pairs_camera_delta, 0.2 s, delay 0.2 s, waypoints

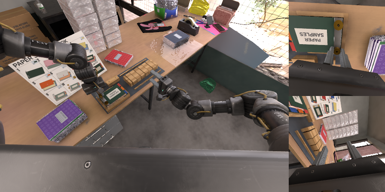R 45 -112 647, -66 -64 39, 0 -53 -85, 60. L -274 -6 700, -1 53 85, -85 45 -28, 20. Base. Camera 1427, 0 -52 -85

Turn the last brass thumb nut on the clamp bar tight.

R: position x=+0 y=+0 z=+0 | L: position x=+0 y=+0 z=+0 rotation rx=+0.0 ry=+0.2 rz=+0.3 grip=+21 | base forward=+0 left=+0 turn_left=+0.0
